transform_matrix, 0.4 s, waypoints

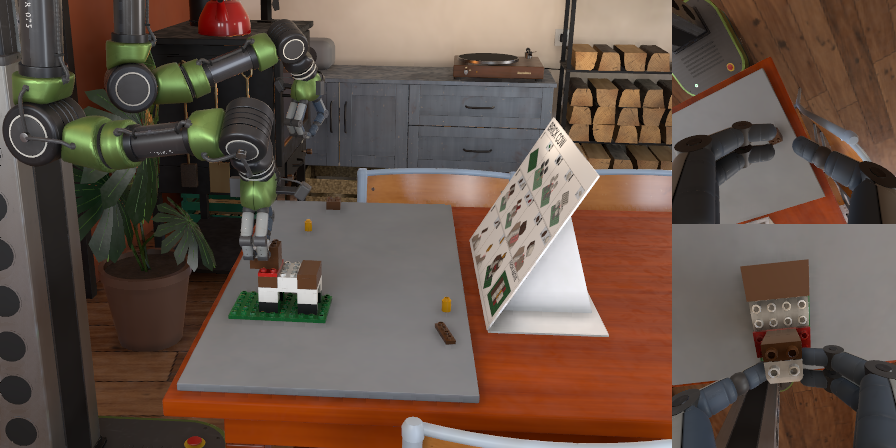R 379 -213 106, 1 -2 -100, -3 -100 2, 26, tips 0 -21 127, 12 21 129, -12 22 129. L 388 397 162, 0 -1 -100, 51 86 -1, 16, tips 0 17 129, 12 -16 131, -12 -16 131. Base. Camera 606 -1503 610, -8 94 -33, 100 8 0
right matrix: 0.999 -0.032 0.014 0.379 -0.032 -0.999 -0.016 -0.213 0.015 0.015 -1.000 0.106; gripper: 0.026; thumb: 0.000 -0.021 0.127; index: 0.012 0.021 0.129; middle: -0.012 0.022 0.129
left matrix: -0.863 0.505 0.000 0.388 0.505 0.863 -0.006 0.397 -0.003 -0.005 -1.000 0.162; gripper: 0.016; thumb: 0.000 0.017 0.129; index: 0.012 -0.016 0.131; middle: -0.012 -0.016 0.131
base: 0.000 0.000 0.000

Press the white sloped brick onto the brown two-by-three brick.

right matrix: 0.999 -0.033 0.007 0.380 -0.032 -0.999 -0.015 -0.214 0.007 0.015 -1.000 0.106; gripper: 0.027; thumb: 0.000 -0.023 0.128; index: 0.012 0.023 0.130; middle: -0.012 0.023 0.129
left matrix: -0.863 0.505 -0.002 0.388 0.505 0.863 -0.005 0.397 -0.001 -0.005 -1.000 0.175; thumb: 0.000 0.017 0.130; index: 0.012 -0.015 0.131; middle: -0.012 -0.015 0.131
